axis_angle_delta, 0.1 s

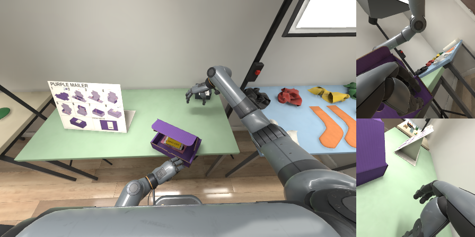R 660 -126 143, -1 0 -100, 30 95 -1, 82, tips 17 -3 124, 28 96 125, 6 96 125, -17 97 121. L 291 -15 46, 38 -54 -75, -44 61 -66, 12, tips 17 -33 124, 25 -61 125, 6 -61 125, -14 -61 121. Base. Head -1 52. Camera 125 -2 662, 62 -1 -79, -2 -100 0

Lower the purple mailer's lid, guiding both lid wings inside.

right position: 0.0 0.0 0.0; gripper: 8.2; thumb: 0.1 0.0 0.0; index: 0.0 0.1 0.0; middle: 0.0 0.0 0.0; ring: 0.0 0.0 0.0
left position: 1.4 -0.7 0.0; rotation: -0.08 -0.11 0.99 1.6; thumb: 0.0 0.0 0.0; index: 0.0 0.0 0.0; middle: 0.0 0.0 0.0; ring: 0.0 0.0 0.0
base: 0.0 0.0 0.0
head: -0.2 0.0
